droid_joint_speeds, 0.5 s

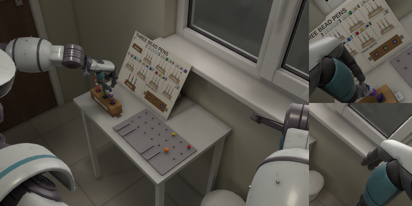R joints 63 103 -20 109 95 -64 16, 594 -582 1175, -1 0 -100, 100 0 -1, 119, tips 21 -14 152, 30 130 154, 6 130 155. L joints 95 65 -76 115 47 -53 47, 742 263 891, 12 -2 -99, -96 24 -12, 0, tips 21 -44 152, 26 -71 154, 9 -54 89. Torso joints 418. Base. Camera -16 -640 1823, 57 47 -67, 64 -77 0

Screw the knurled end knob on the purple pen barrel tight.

[0.00, 0.00, 0.01, 0.00, 0.00, 0.00, 0.00, 0.00, 0.000, 0.000, 0.000, 0.000, 0.000, 0.000, 0.000, 0.000, 0.000, 0.00, 0.00, 0.00, 0.00, 0.00, 0.00, 0.00, 1.00, -0.006, -0.008, 0.002, 0.007, 0.005, 0.001, 0.000, 0.000, 0.000, 0.000, 0.000, 0.000, 0.000]
